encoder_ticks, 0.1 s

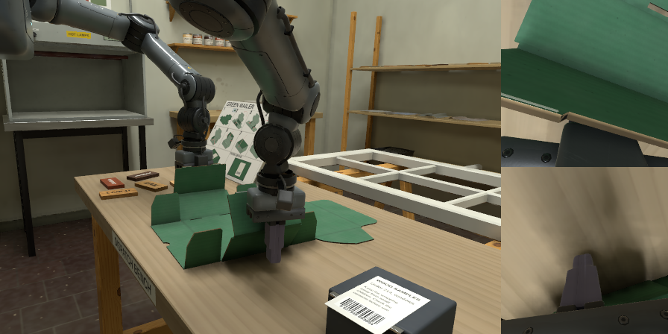R joints 69 47 -99 91 -66 -14 54, 455 -283 34, 0 0 -100, -98 20 0, 0. L joints 83 24 -120 92 -58 -8 80, 446 142 34, 0 0 -100, -97 -22 0, 0. Torso joints 489. Camera 124 -830 339, 44 87 -22, 89 -45 2
2838,2579,921,3085,1299,1885,2659,0,2987,2325,687,3094,1392,1959,2958,0,489

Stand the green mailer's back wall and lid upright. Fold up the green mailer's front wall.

2855,2625,931,3137,1275,1887,2666,0,3015,2356,695,3115,1374,1975,2947,1,490
